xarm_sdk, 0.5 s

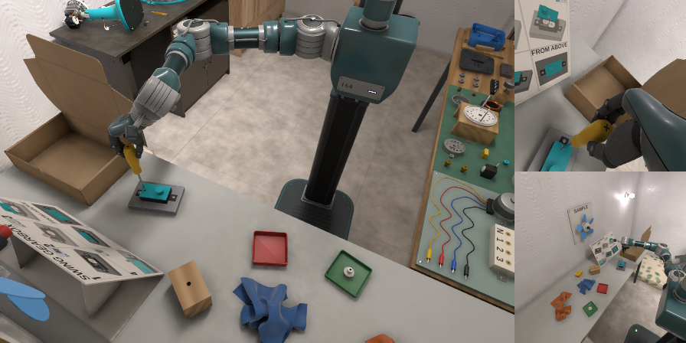R 541 -511 989, 2 -1 -100, 14 -99 1, 19, tips 15 27 124, 24 63 125, 5 60 125, -10 43 55, -22 41 50. Base. Camera 1000 -4 1645, -62 -20 -76, -36 93 5
arm.set_servo_cartesian([541.3, -510.9, 989.4, 179.5, -1.1, 8.0])
arm.set_gripper_position(169)
arm.move_thumb(15.4, 27.5, 124.2)
arm.move_index(24.0, 63.0, 125.4)
arm.move_middle(5.3, 60.0, 124.9)
arm.move_ring(-10.1, 42.8, 55.4)
arm.move_little(-22.1, 41.5, 50.5)
base.move(0.0, 0.0, 0.0)

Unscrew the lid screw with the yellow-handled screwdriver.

arm.set_servo_cartesian([546.0, -512.5, 987.5, 179.1, -1.4, 67.3])
arm.set_gripper_position(37)
arm.move_thumb(18.3, 48.2, 118.1)
arm.move_index(21.6, 50.0, 121.3)
arm.move_middle(5.4, 54.2, 122.7)
arm.move_ring(-10.4, 42.2, 55.8)
arm.move_little(-21.7, 41.5, 50.4)
